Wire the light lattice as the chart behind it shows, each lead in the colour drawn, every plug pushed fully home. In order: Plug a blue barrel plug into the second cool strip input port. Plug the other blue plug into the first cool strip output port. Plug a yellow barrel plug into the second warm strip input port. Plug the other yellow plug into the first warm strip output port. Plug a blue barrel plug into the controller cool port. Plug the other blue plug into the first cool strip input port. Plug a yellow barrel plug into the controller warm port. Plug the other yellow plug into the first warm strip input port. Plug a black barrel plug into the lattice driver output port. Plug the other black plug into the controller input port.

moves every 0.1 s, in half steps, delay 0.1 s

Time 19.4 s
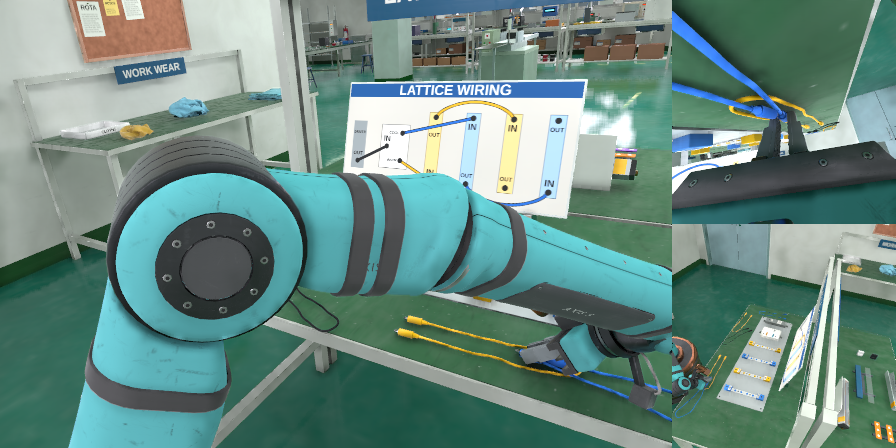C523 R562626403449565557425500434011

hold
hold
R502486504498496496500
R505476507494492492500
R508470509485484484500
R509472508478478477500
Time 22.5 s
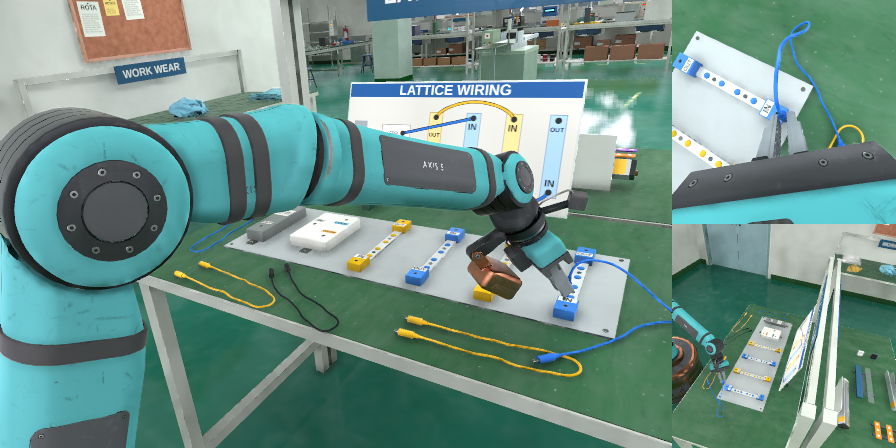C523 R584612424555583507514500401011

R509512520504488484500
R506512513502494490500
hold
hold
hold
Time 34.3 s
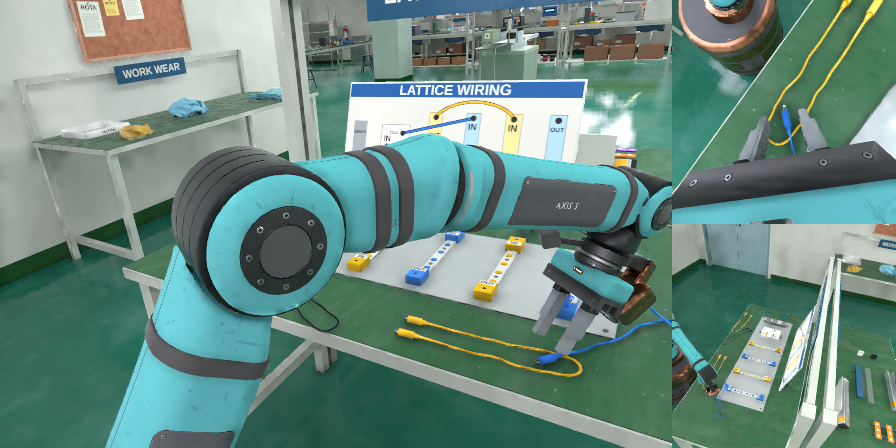C523 R569620400453587487473500596041

R498524499
R498528499498500506500
R496526499
R496522499
R498516499
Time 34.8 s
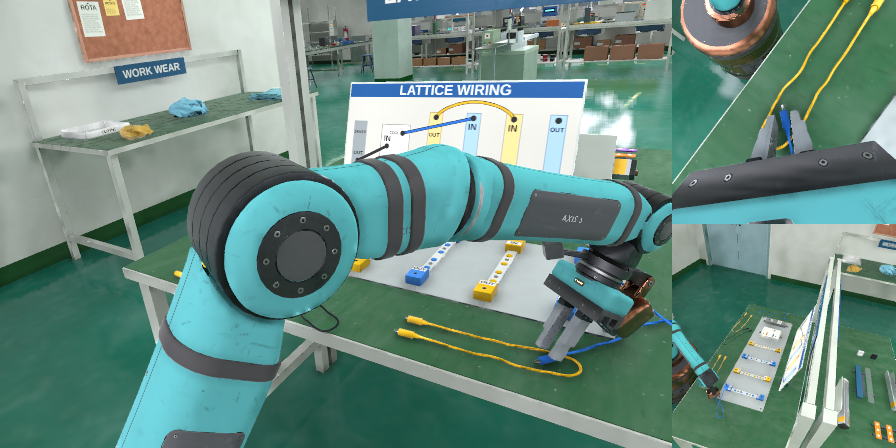C523 R568625400449585486474500596020

R498512499
hold
hold
hold
R498496499500500500480
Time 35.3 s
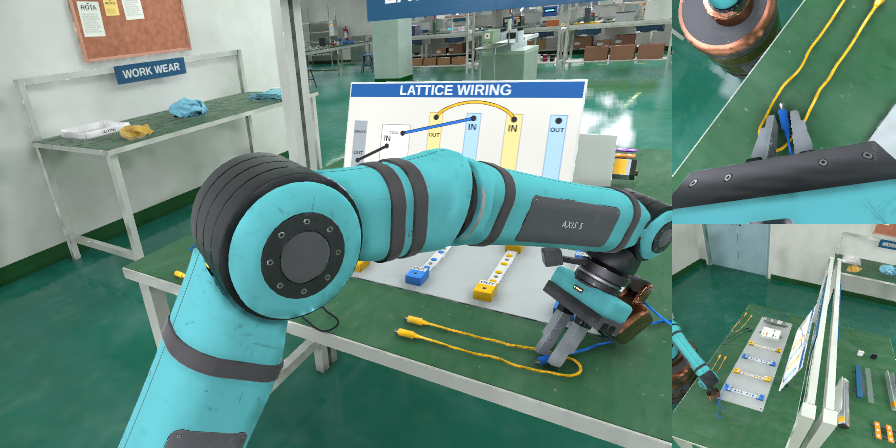C523 R568627400449585486474500596020

hold
hold
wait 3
R499478498501496496500
R501458498502492492500
R502430499505484483500
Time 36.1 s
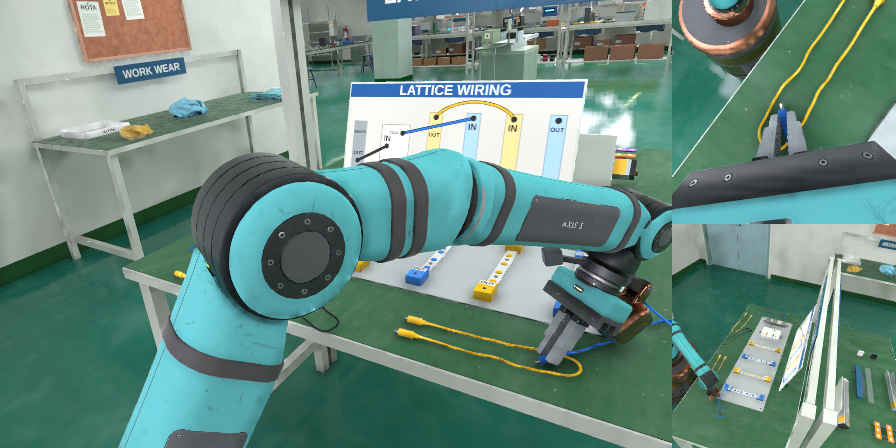C523 R568627400449585486473500596011

R504414499510476474500
R506404500512472468500
R504400499514468467500
R503400503516468466500
R500400509518468466500
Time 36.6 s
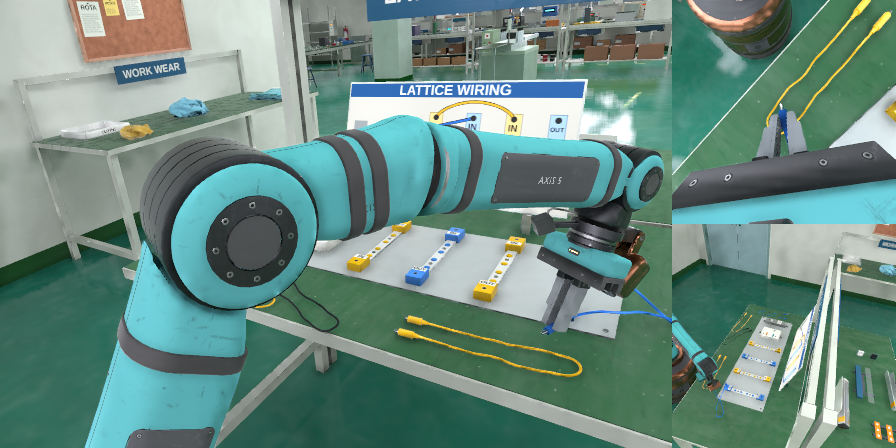C523 R570611400466593485459500591011

R491402522519468467500
R483408534520468470500
R472422551521468471500
R464436562522468472500
R454452573526468472500
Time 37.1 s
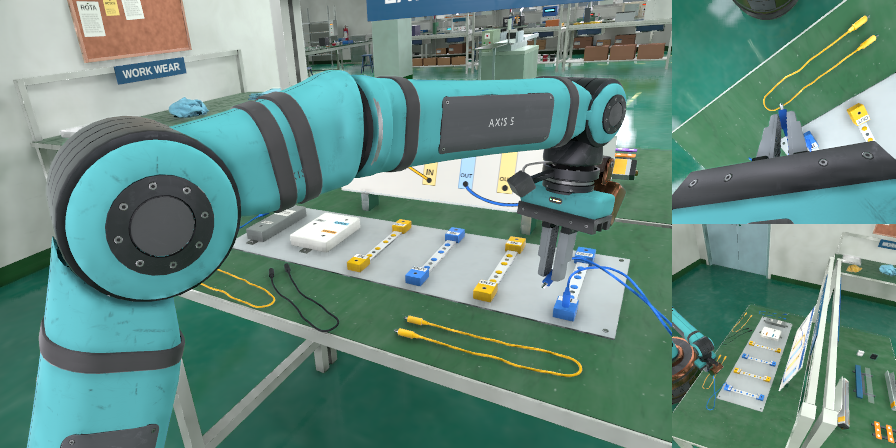C523 R568592405491599493439500579011

R448466579528468474500
R445478583529468475500
R444488586530468476500
R441494587531468478500
R440496588532468479500
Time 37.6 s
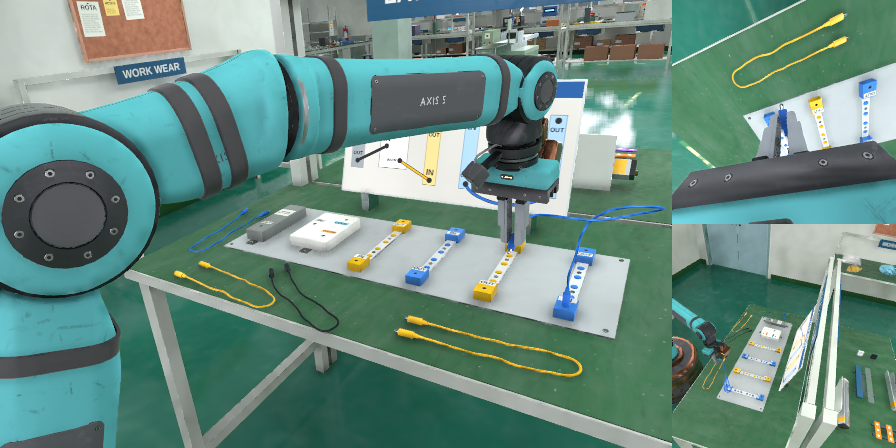C523 R559586421509599511422500563011

R439494590532468479500
R439494589531468482500
R439494588533468485500
R439496588535468485500
R438500588536468487500
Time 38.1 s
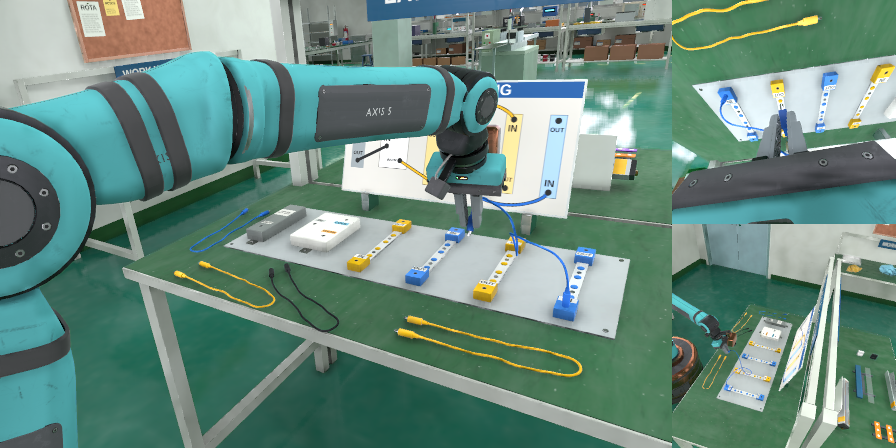C523 R546585441517591537409500542011

R438510588536468489500
R439524583537468490500
R443538578537468492500
R449554564538468494500
R457568553538468495500
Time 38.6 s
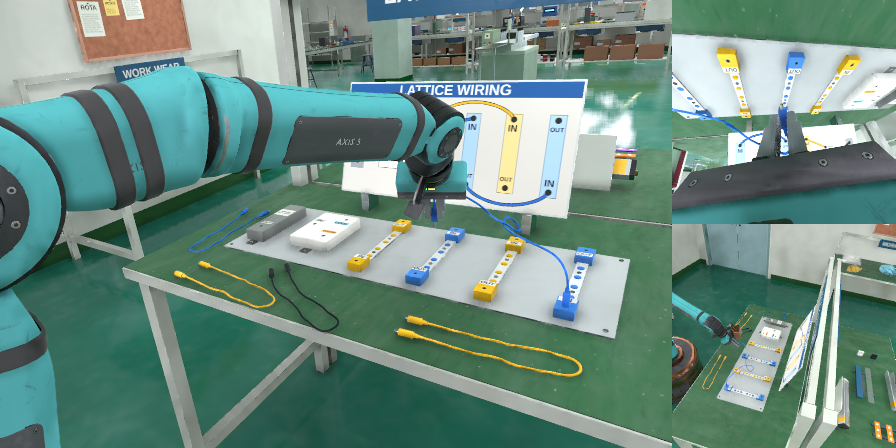C523 R535588457514579559403500522011

R468580538538468497500
R477586525536468499500
R485582515534470499500
R490572508530474499500
R494558502522482500500
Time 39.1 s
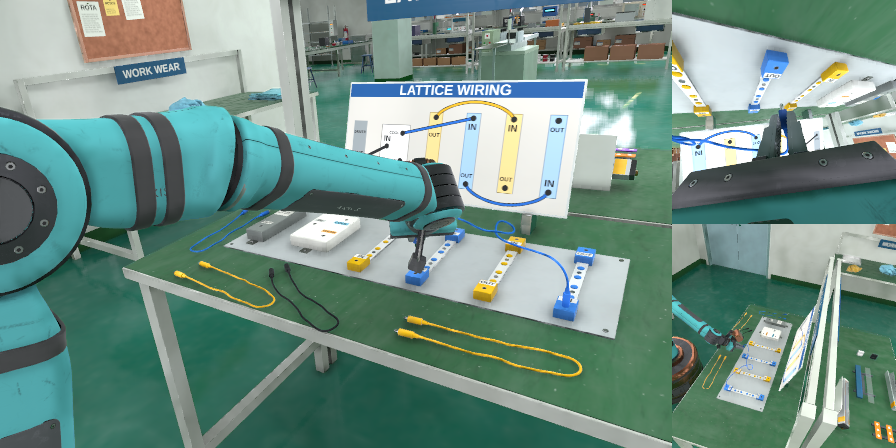C523 R529604465500562579400499500011

R496546500514488501500
R496530500508494500500
R498514500
hold
hold
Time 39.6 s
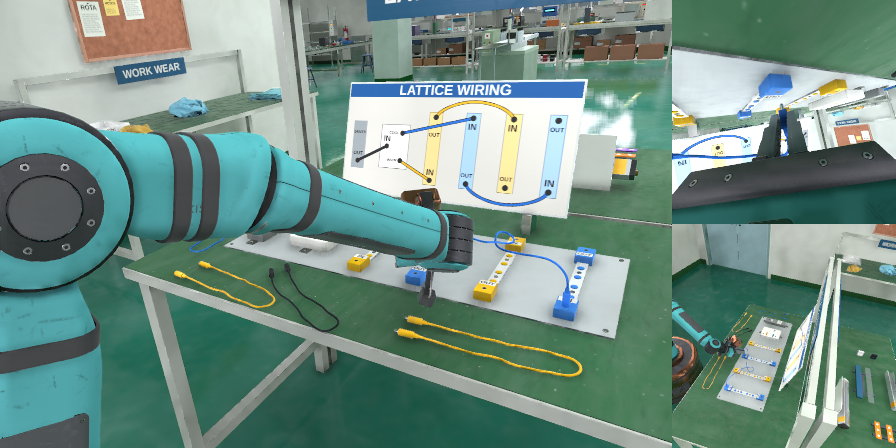C523 R528613466492552585400500491011

hold
R498504498
R500510498502498500500
R500514498
R498516500
R496514500
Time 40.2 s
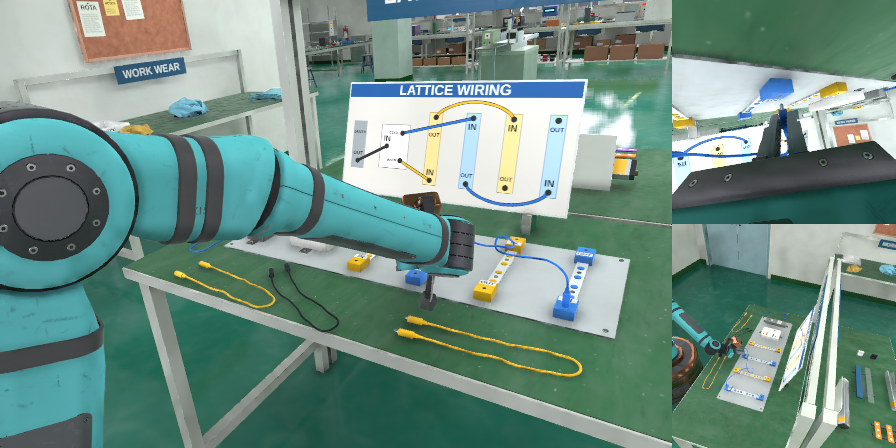C523 R528615465492552585400500491011

R496510500
R498510500
R498512500498500500500
R498520500
R498526500496500500500
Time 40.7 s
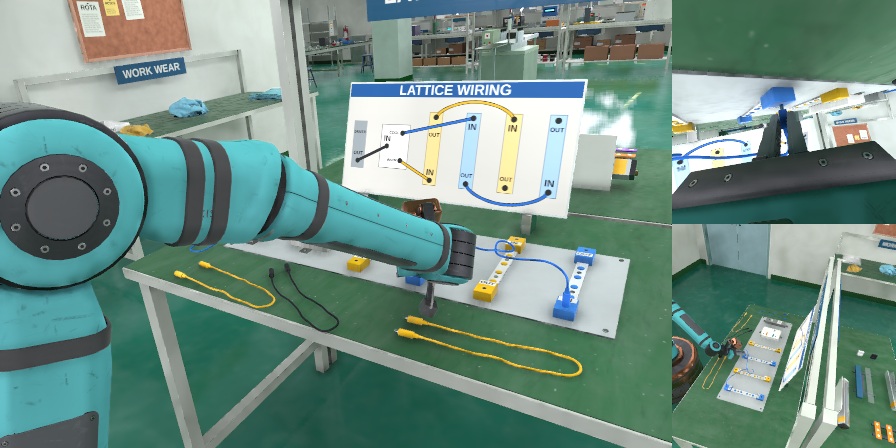C523 R528618466492551585400500490011

R498532500492500499500
R498538502490500499500
hold
R498530502
R498512500494500499500
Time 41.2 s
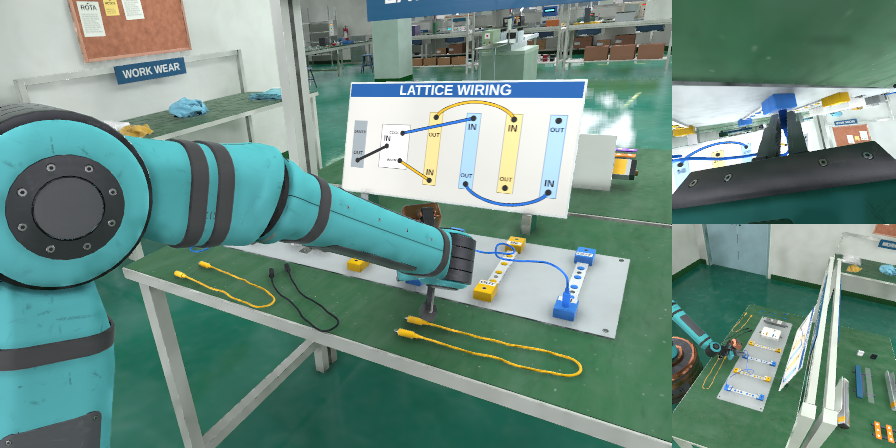C523 R528620466492552585400500490011

R498496500498500500500
R498494500500500500500
hold
R498492500
hold
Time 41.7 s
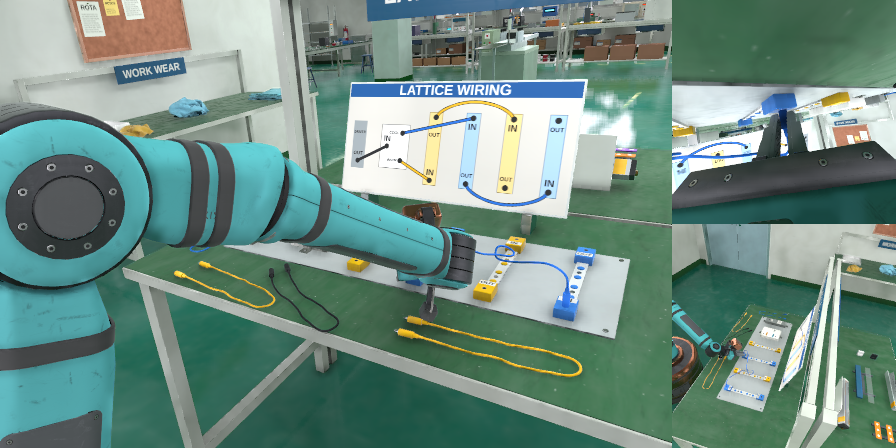C523 R528620466492552585400500490011

hold
E498492
E492468
E483434
E475404
E472389
E474396
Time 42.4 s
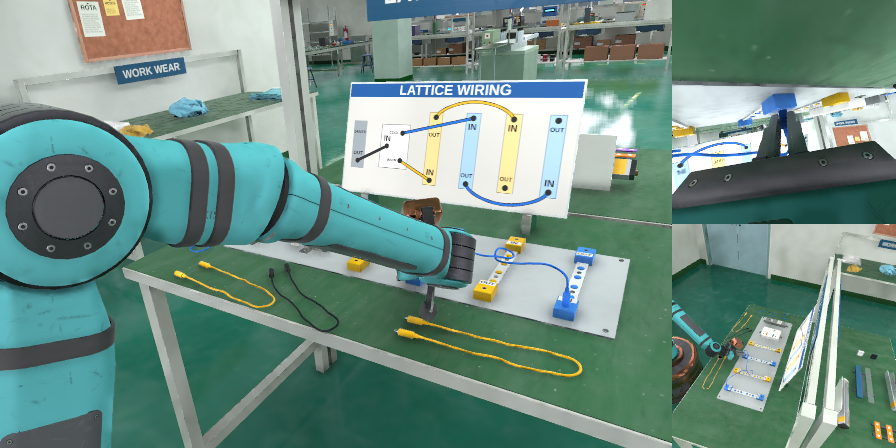C523 R528620466492552585400500490011

E481423
hold
hold
hold
hold
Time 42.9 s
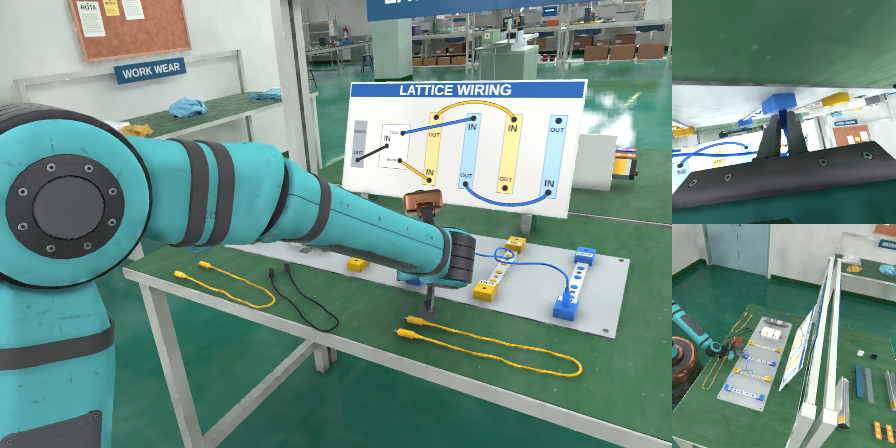C523 R528620466492552585400500490011

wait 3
E502511
E509536
E518570
E525599
E528611
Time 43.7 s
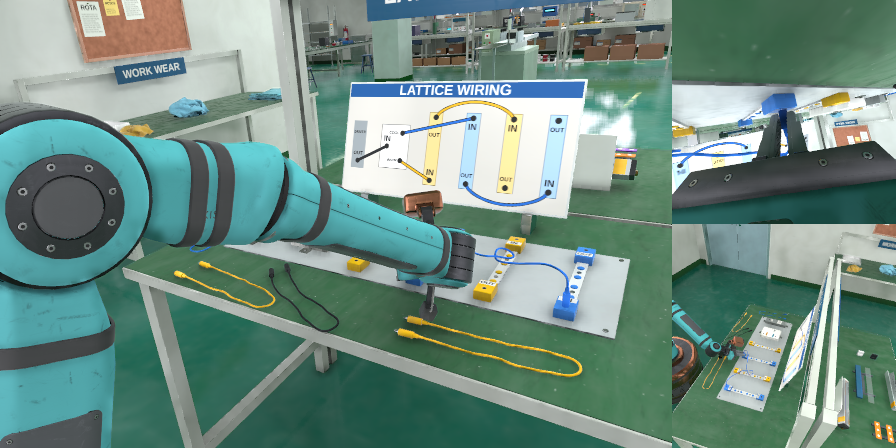C523 R528620466492552585400500490011

E526602
E519573
hold
hold
hold
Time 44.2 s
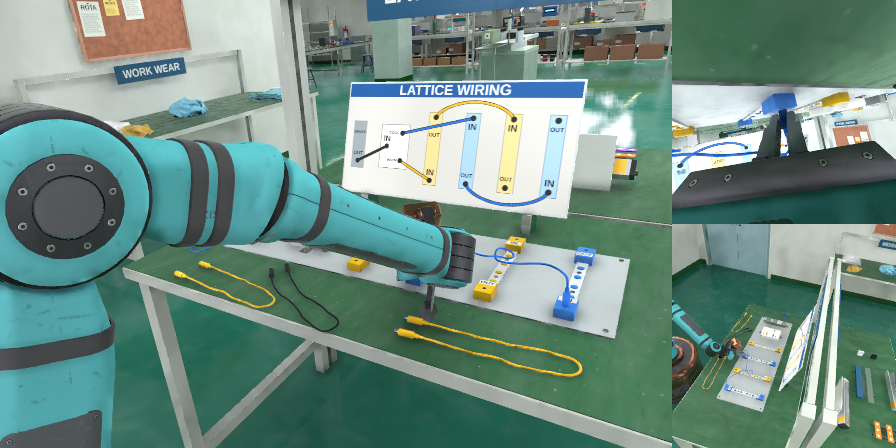C523 R528620466492552585400500490011

hold
hold
hold
R498492498502500500516
hold
R498494498
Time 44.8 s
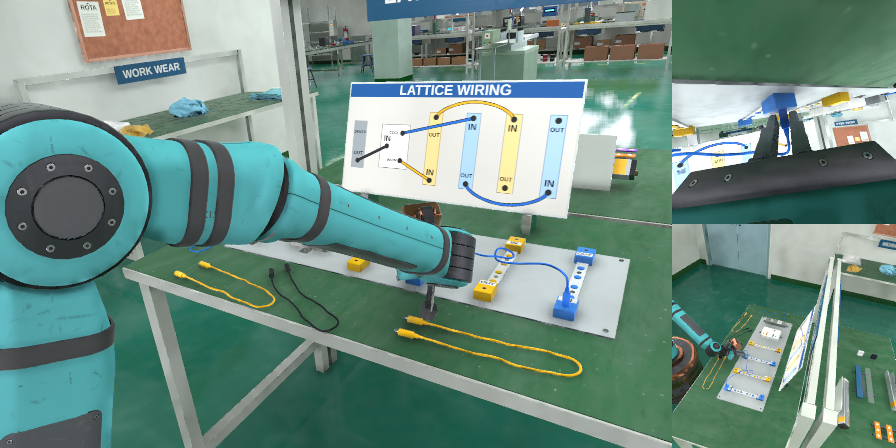C523 R528619466492552585400500490026

hold
hold
R499488488
R501472474
R498456460498490500500
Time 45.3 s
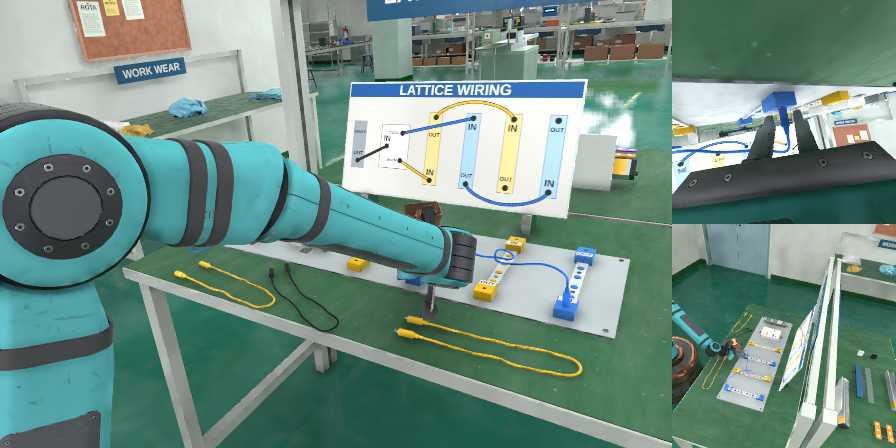C523 R528619465492552585400500490027

R495448453496474500504
R493448455494462499500
R490448460494454497506
R487450463495452497500
R485450463492450498500
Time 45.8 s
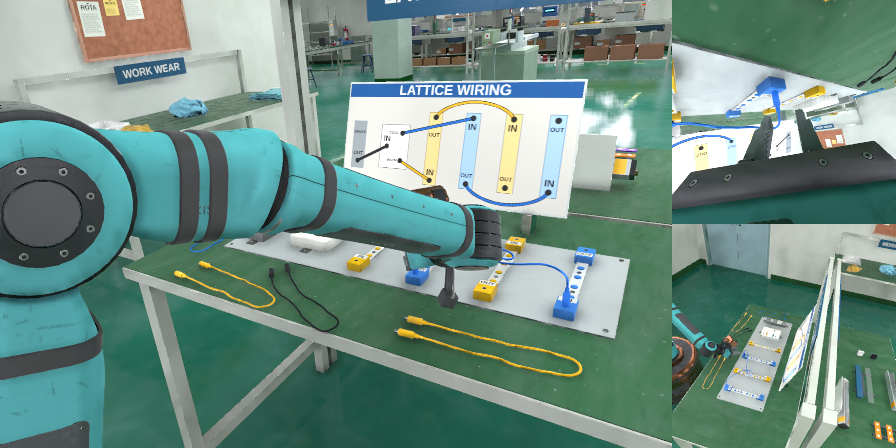C523 R527609456475554580404500471033

R487454459492450497500
R485458454493450497504
R487466446495450497500
R485474440495450497500
R486486436495450497500
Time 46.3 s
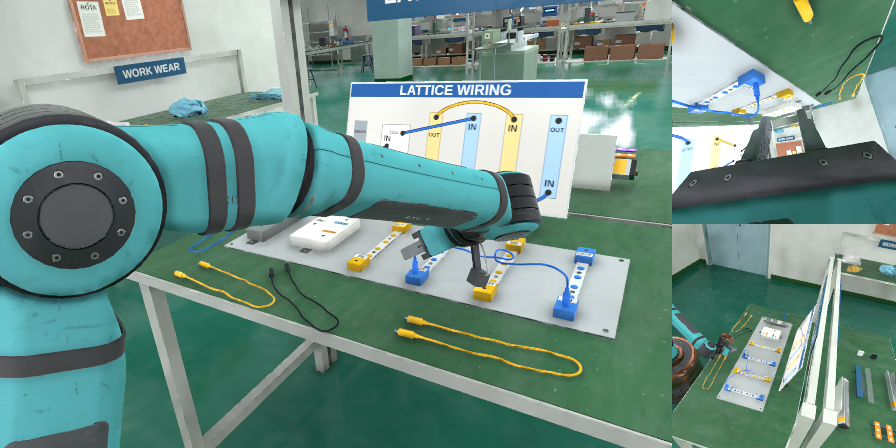C523 R525601447451558565420500440037

R486494435495450496503
R488502440496454496500
R490508446496458496500
R490514456496466495500
R491520464498476497500
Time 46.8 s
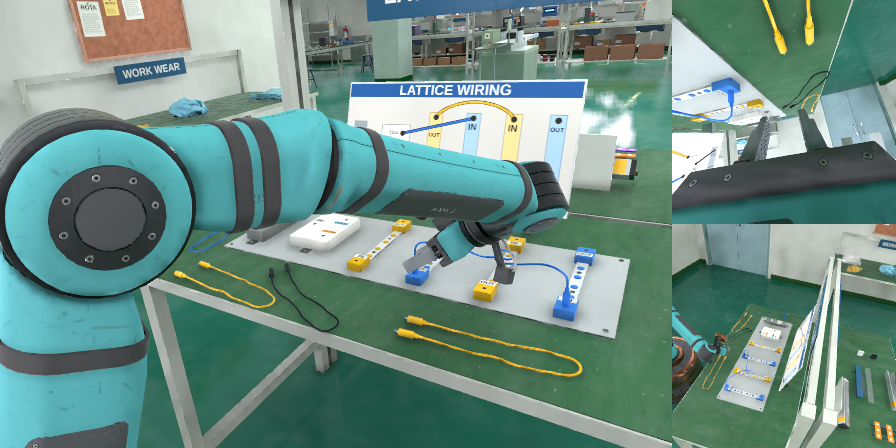C523 R523601435435562543445500417040

R493518476499486498500
hold
hold
hold
hold
R497516499499498498500
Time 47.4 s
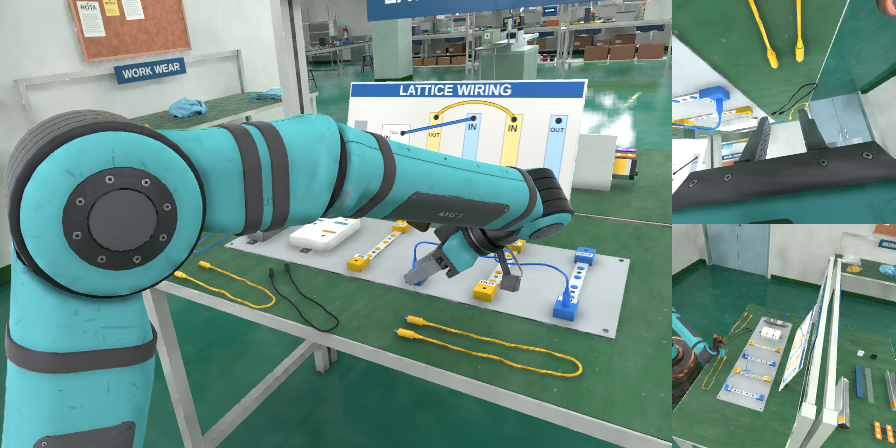C523 R522604432433563539450500413040

R497536499497498495500
R497560499496500493500
R499570498496500493500
R499564498496500493500
R499552498
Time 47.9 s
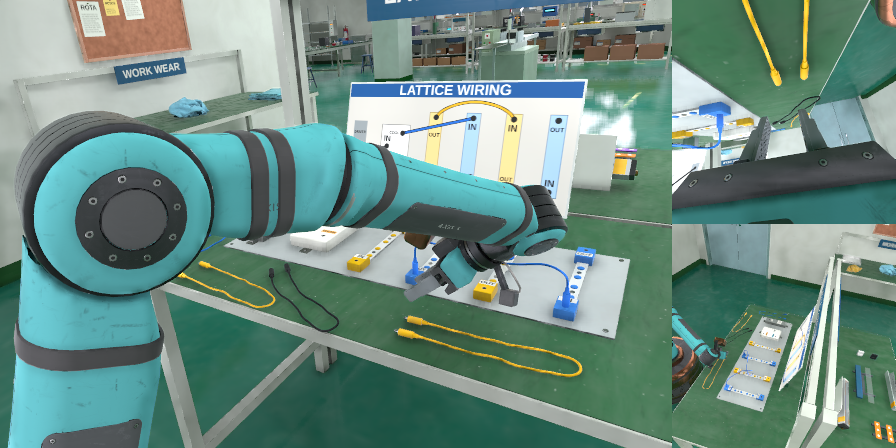C523 R522613432434566537451500413040

R497530499
hold
R499502498
hold
hold
R499506498500500500481
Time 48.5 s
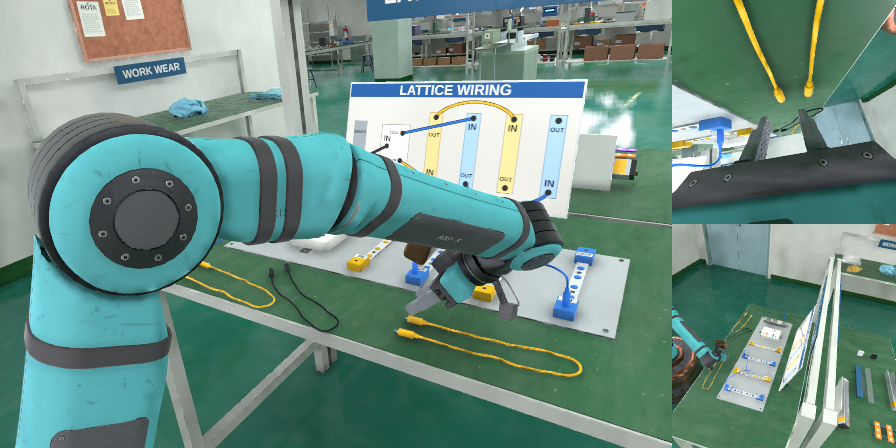C523 R523619432435567537451500413040

R499516498
R499526498
R497532499
R497530499
R497524499
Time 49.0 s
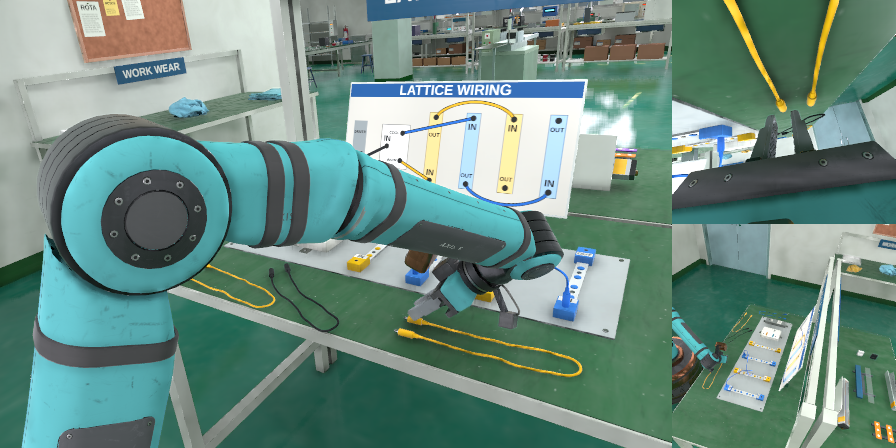C523 R523623431435567537451500413021

R497516499
R497510499
hold
hold
hold
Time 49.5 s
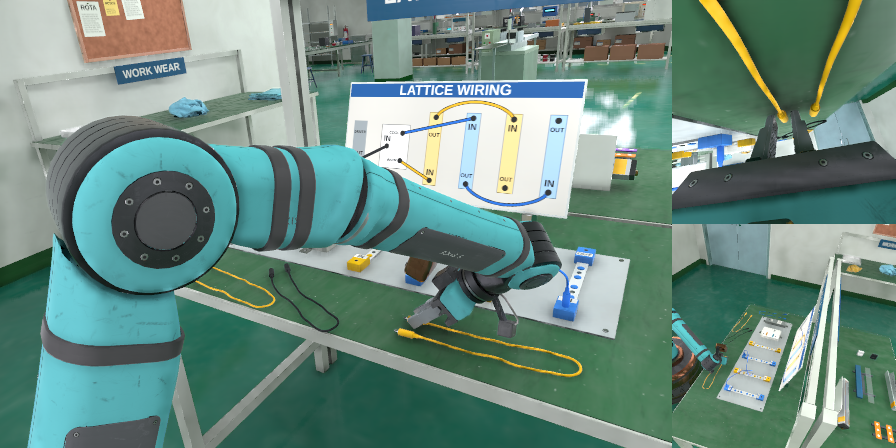C523 R523627432435567537451500413021

R499498498500500500480
hold
hold
hold
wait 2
R499476498498500497500
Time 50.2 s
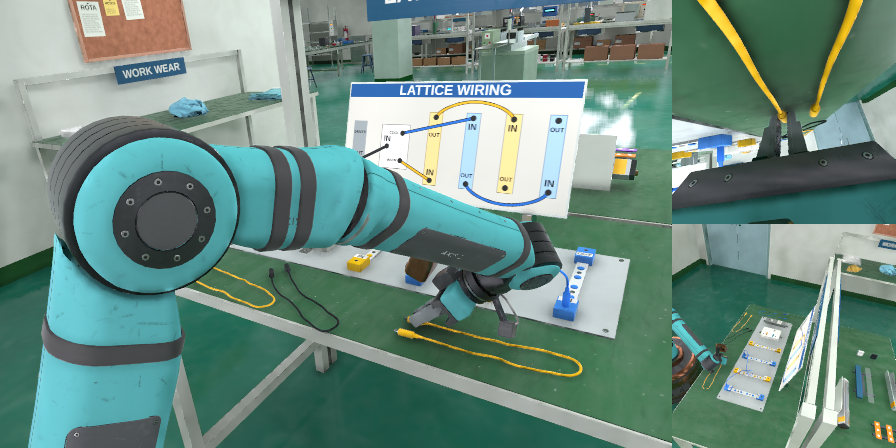C523 R523627431435567537451500413010

R499452498494500490500
R501414497488500479500
R503388498482500469500
R515372506477500460500
R526370517475500456500
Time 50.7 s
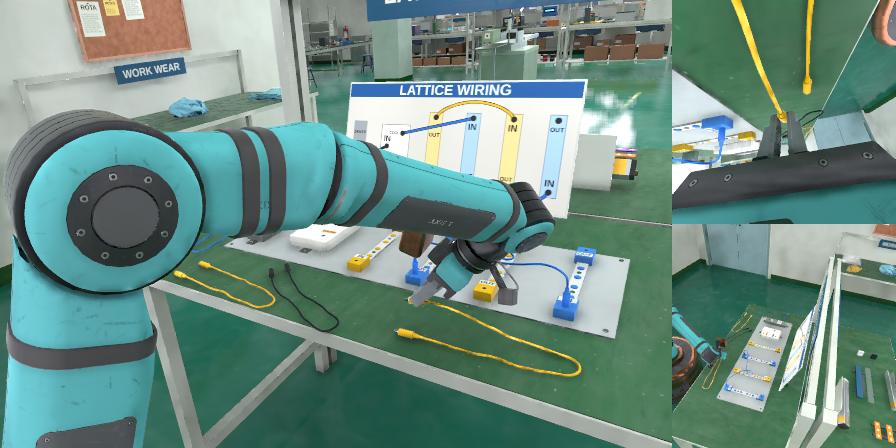C523 R523614431443576532451500413010

R543384540475500456500
R561402560475500456500
R578432580475500456500
R590458594477500456500
R596482600477500455500
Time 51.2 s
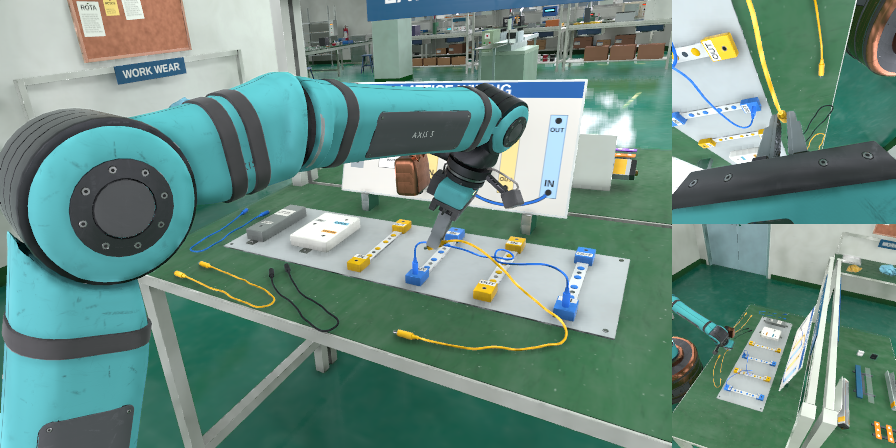C523 R535593441470594516451499413010

R598492603477500455500
R598498603477500456500
R598498603477500456500
R599500605477500456500
R599498605475500457500
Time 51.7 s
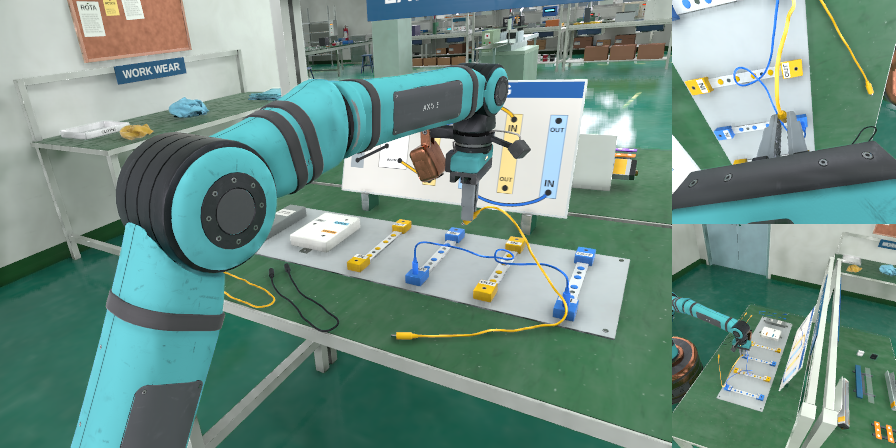C523 R555592462499600500450500413010

R599498605474500455500
R599500605474498455500
R597508601476498454500
R593522599476498454500
R586550587474500455500
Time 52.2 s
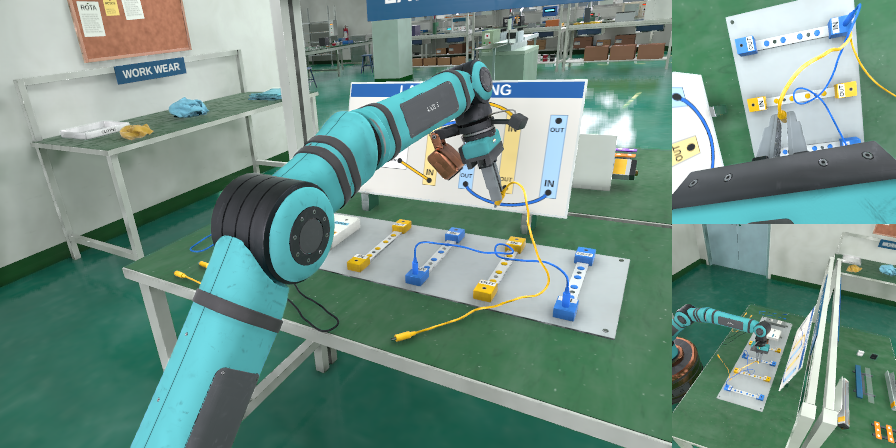C523 R575592484529594483451500413010

R574574573475500457500
R554590550477500460500
R534590527482500464500
R515578510485498474500
R505562501490498483500
